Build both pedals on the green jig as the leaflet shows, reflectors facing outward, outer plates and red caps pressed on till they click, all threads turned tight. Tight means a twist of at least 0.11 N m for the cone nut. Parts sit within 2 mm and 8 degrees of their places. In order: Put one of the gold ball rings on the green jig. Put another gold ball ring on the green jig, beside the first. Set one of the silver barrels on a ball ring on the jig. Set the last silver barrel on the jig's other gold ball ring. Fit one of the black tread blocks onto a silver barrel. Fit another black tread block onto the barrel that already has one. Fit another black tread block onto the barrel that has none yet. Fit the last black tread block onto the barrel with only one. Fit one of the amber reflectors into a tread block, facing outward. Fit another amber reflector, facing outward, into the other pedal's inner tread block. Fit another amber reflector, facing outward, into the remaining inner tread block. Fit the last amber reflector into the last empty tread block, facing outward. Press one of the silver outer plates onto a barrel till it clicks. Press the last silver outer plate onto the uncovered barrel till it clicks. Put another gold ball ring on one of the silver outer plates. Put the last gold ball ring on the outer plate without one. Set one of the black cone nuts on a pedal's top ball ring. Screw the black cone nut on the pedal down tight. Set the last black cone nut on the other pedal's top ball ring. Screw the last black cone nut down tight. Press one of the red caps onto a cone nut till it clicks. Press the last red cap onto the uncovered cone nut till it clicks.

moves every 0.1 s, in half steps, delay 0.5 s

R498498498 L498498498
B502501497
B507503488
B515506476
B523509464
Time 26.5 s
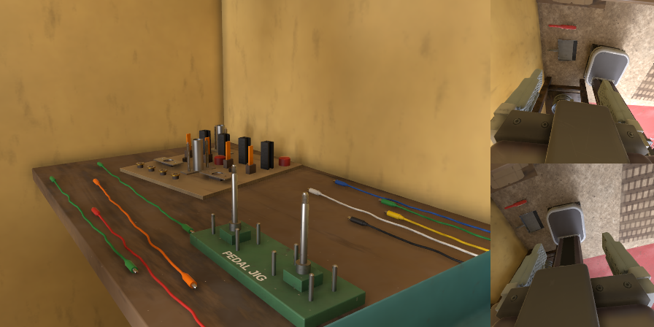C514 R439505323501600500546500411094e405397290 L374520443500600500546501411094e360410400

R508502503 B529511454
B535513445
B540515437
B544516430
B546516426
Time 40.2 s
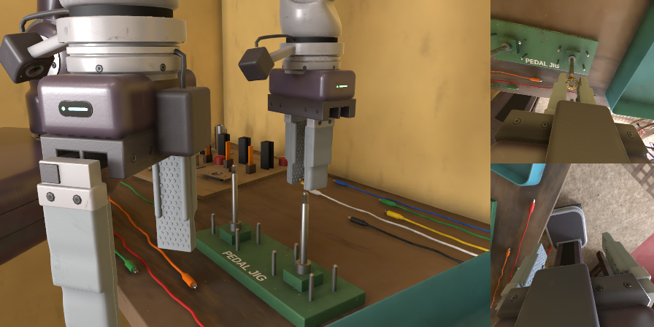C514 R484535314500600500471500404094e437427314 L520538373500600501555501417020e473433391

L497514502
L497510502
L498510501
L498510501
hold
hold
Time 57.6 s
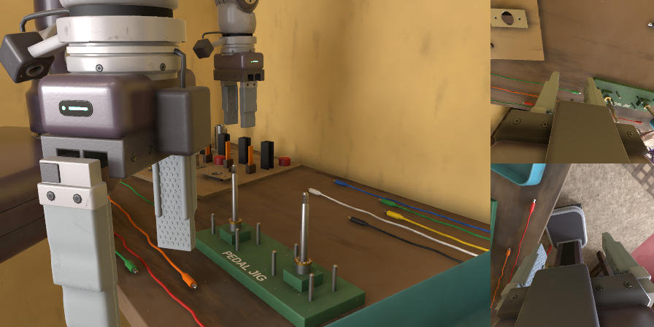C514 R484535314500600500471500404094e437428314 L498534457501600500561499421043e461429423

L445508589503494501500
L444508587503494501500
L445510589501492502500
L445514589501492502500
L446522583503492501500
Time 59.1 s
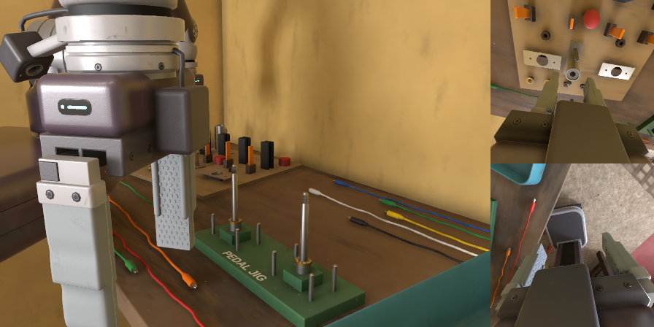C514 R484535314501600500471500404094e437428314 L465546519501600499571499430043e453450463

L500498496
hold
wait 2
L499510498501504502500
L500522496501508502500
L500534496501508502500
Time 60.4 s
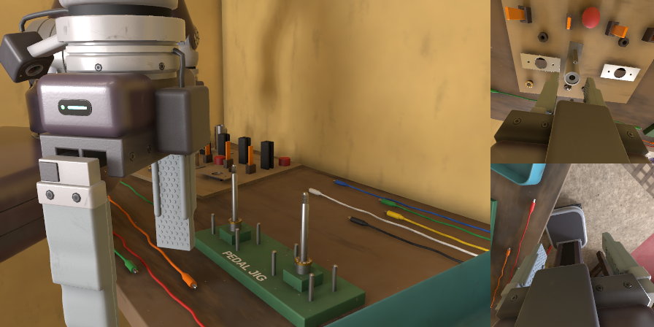C514 R484535314501600500471500404094e437428314 L465551518499600500568501427043e454452464

L501498497500500500460
L501498497500500500460
L499498498500500500466
hold
hold
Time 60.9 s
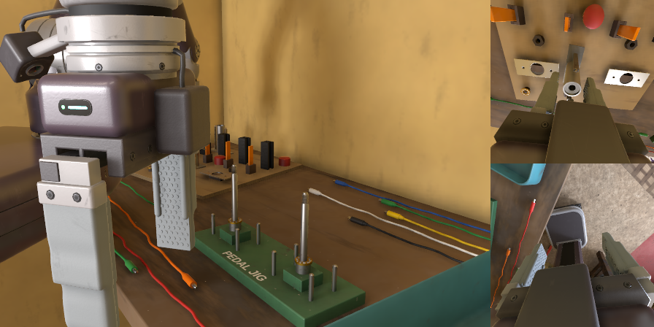C514 R484535314501600500471500404094e437428314 L465557518499600501567501426043e455455466

hold
L501482497
L502464492502498499500
L515448472502484499500
L529442449500472500500
L538448433498466501500
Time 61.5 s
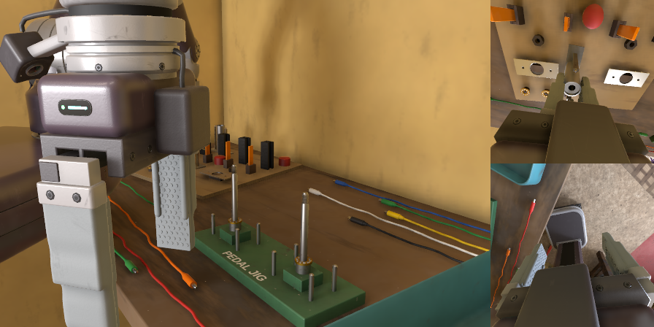C514 R484535314500600500471500404094e437428314 L465557518499600500567501426027e455455466

L542456428499462498500
L544464427499462498500
L545468422497462499500
L548468418497464499500
L548468415499464498500
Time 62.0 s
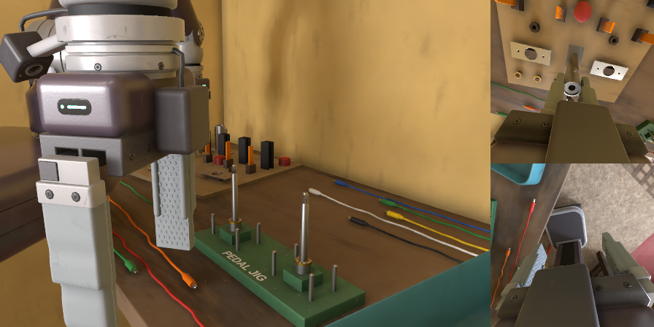C514 R484535314501600499471500404094e437428314 L469546510499600502577502436027e455447459

L550468410499462498500
L550468407499464498500
L546470405497466499500
L544472401497466499500
L540474402498468497500
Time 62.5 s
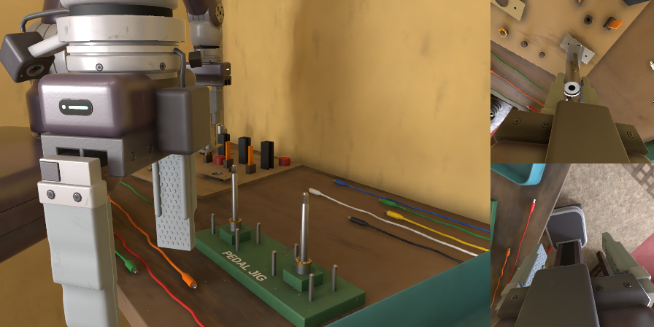C514 R484535314500600499471500404094e437428314 L482538490499600502594501467027e459437443

L535474398498468497500
L528474395497470499500
L525474392497472499500
L518476394497472499500
Re500502500 L508476393497470499500e472484463
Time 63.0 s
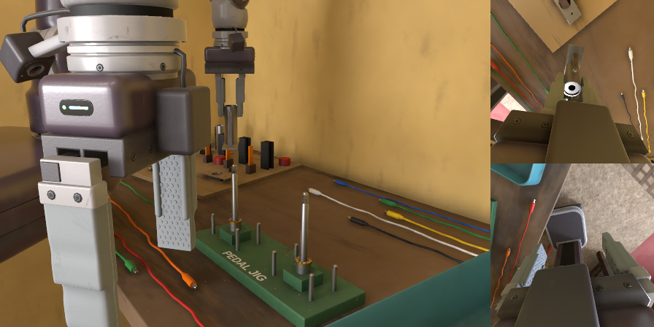C514 R484535314500600499471500404094e437428314 L495530464499600502600501500027e460429426

L499478392497470499500
L490480390497470499500
L481484394496472498500
L474492403496472498500
L477506434497480499500
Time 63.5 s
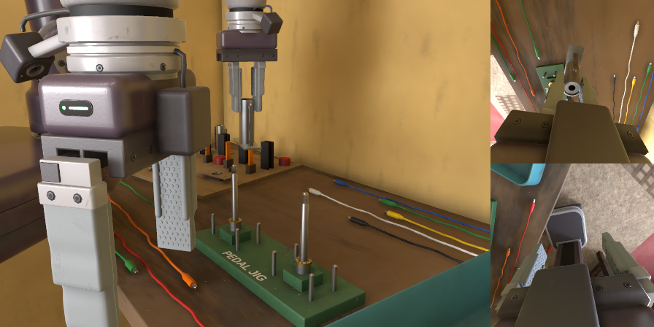C514 R484535314500600499471500404094e437428314 L502524436500600502596500528027e454425412

L486516466497488502500
L494512487
hold
hold
L497498499
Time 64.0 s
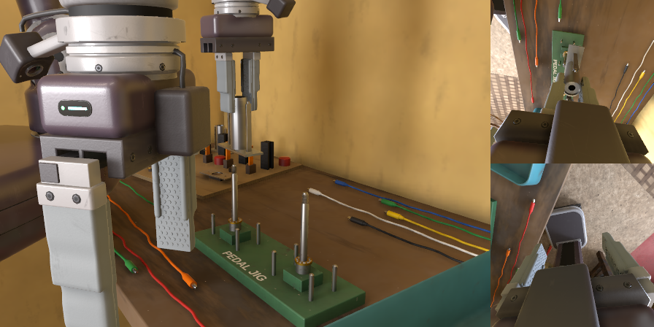C514 R484535314500600500471500404094e437428314 L499521409501600502585497552027e443423405

hold
hold
hold
L498498501
hold
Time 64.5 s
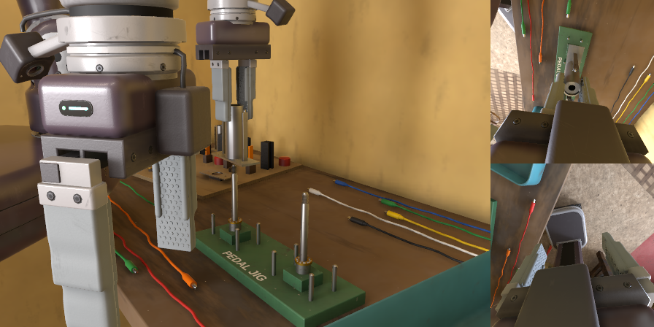C514 R484535314500600500471500404094e437428314 L498523406500600501583499555027e443423405

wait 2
L497506499
L497512499501498497500
L497512499
L497510499
L498510501e514498500
L498510501e513498501
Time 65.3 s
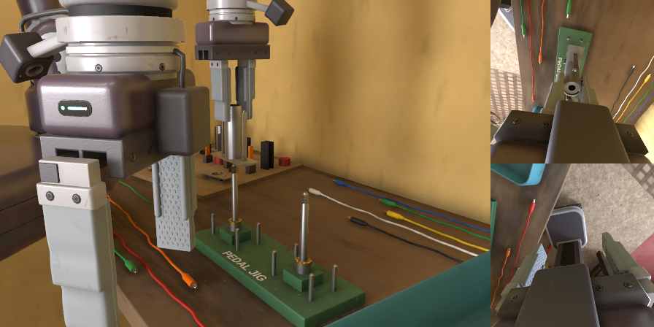C514 R484535314500600500471500404094e437428314 L498523406500600501583499555027e443423405

Le507500500
hold
hold
hold
Re491508501 L500514500e506510501
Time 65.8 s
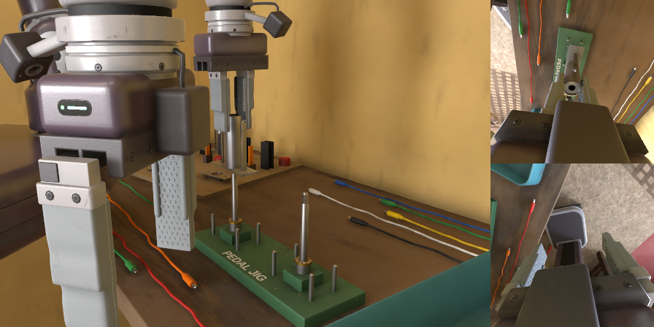C514 R484535314501600500471500404094e437427314 L497527406501600501583498556027e445423405

L500530500e520512502
L498542501e534510502
L498548501e546508502
L498554501e550514501
L498552501
L497540502
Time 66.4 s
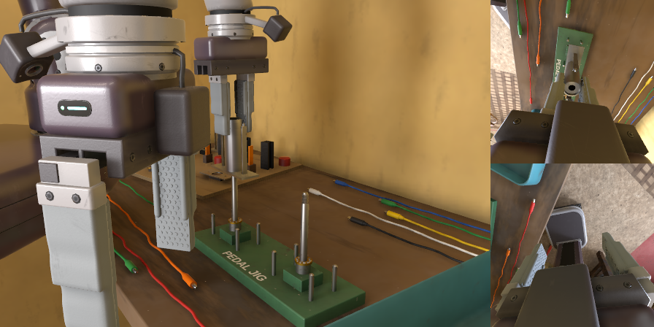C514 R484535314500600500471500404094e437428314 L497529406501600501583498556027e447424405

L497528502
L497520502
L498512501
L497506502
hold
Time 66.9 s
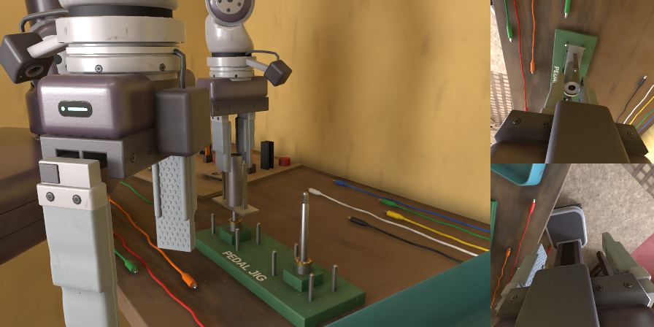C514 R484535314501600500471500404094e436428314 L498543406501600501583499556027e459428405

hold
L497502502
L498498501
hold
hold
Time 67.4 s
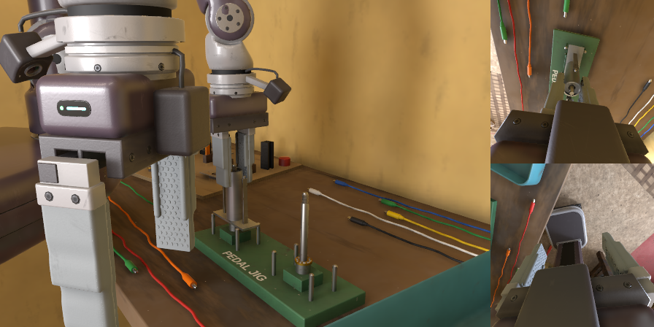C514 R484535314501600500471500404094e436428314 L498547406502600500583498556027e464429405

L498500501
hold
L499500503
hold
L498500504
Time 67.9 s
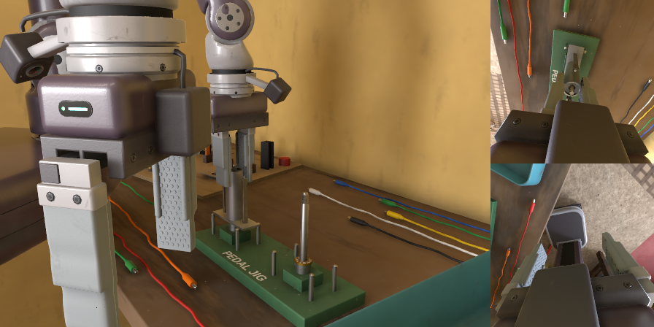C514 R484535314500600500471500404094e436428314 L498547406501600500583499556027e464429405

hold
L495500503
hold
L494500501
L494500499
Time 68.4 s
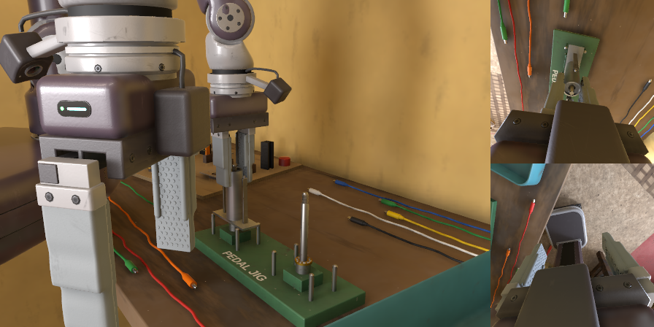C514 R484535313500600500471500404094e436428314 L498547406501600500583499556027e464429405

L496500498
L499500498
L500500500
hold
L501498502
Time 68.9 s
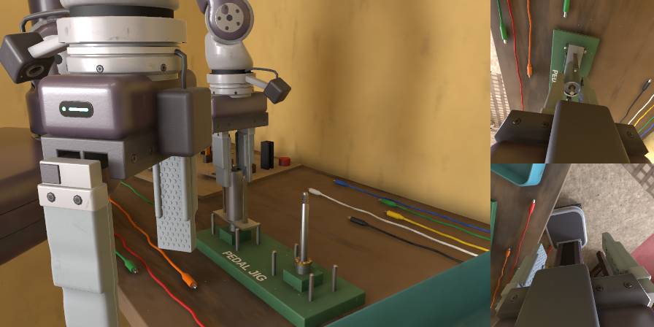C514 R484535313500600500471500404094e436428314 L498547406502600501583498556027e463429405

L500498504
hold
L498498504
L496498505
hold
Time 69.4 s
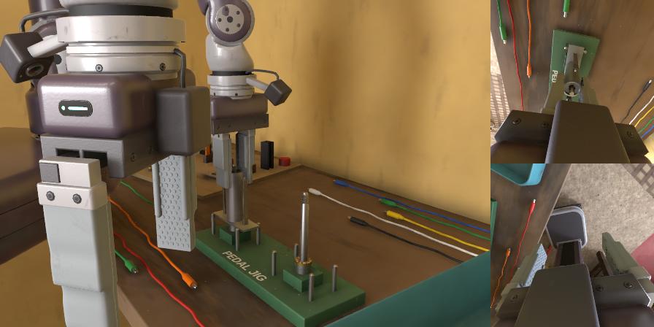C514 R484535314500600500471500404094e436428314 L498548406501600501583499556027e464430405

L497500502
hold
L498502501
hold
hold
L498500501500500500514
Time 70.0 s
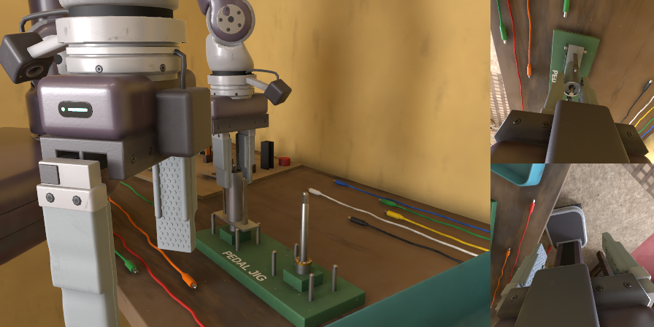C514 R484535313500600500471500404094e436428314 L498548406501600500583499556027e464430406

hold
hold
L498500501
hold
hold
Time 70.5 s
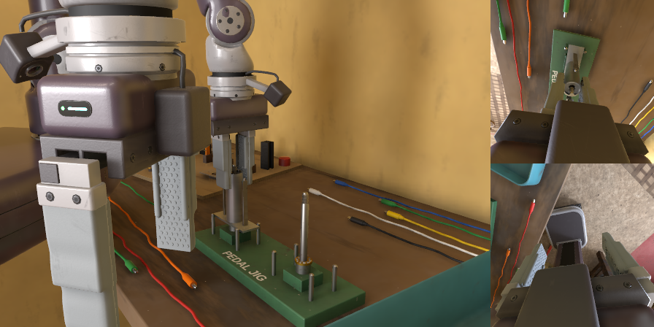C514 R484535314500600500471500404094e436428314 L498548406501600501583499556027e465430405

L497482499
L497464499
L500438500
L503424505500502500500
L519438538503508498500
L536462572505516497536
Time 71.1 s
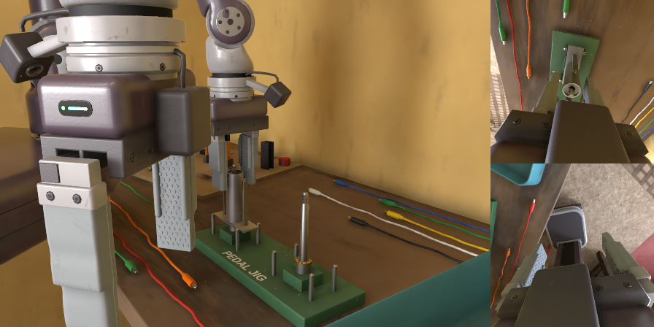C514 R484535314500600500471500404094e436428314 L498548406501600501583499556041e465430405

L538482594505520497500
L532494603507520496500
L524500606510520496500
L515500606510520496500
L507502609508520495500
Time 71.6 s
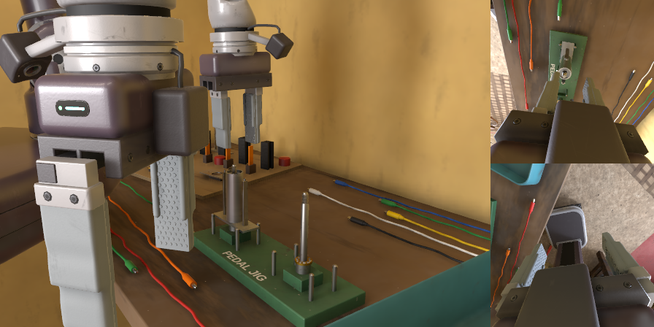C514 R484535313501600500471500404094e436428314 L500532412503600502585496552041e452425406

L501502608511518495500
L494504607511520495500
L490504608511520495500
L485504608512520497500
L483504608512522497500
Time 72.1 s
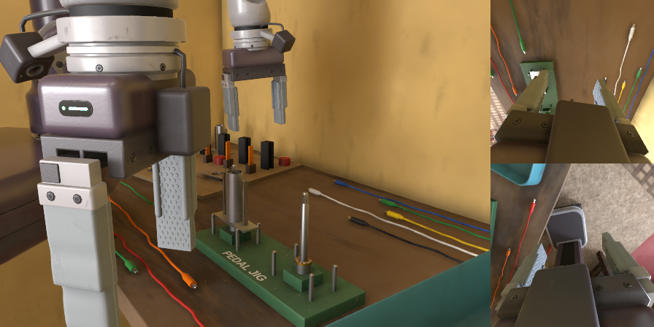C514 R484535314501600500471500404094e436428314 L507531440507600505594492534077e458426413

L480504607512522497500
L477504606512522497500
L474504606515524498500
L473504604515524498500
L473504604515524498500
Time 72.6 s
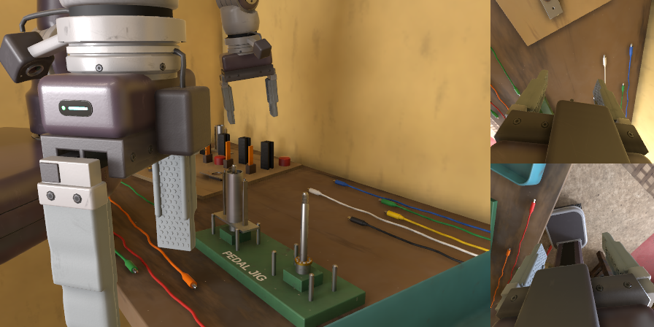C514 R484535314500600500471500404094e436428314 L505532470512599511598486515077e462429425

L472504605515526498500
L471504604516526499500
L471504604516526499500
L472504602518526498500
L472506605519528500500
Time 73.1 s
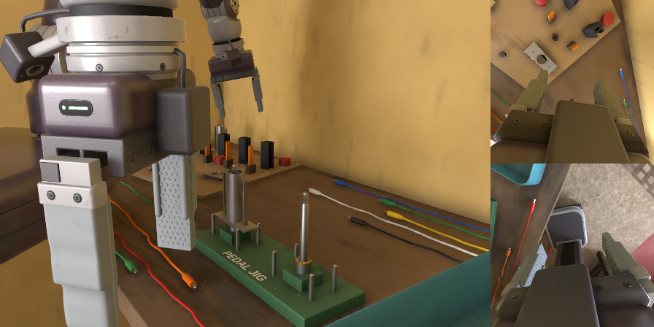C514 R484535314500600500471500404094e436428314 L499534498518597518598483491077e462435439

L472506605519528500500
L473506604521528499500
L475508603522528501500
L476508605522530501500
L477518599522528501500
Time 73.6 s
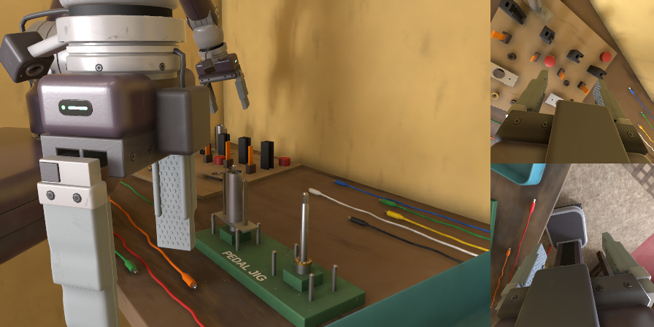C514 R484535314501600500471500404094e436428314 L492535527525594525592485464077e459444455

L479528587520524502500
L486532556514514500500
L495530522509506499500
L499518506
hold
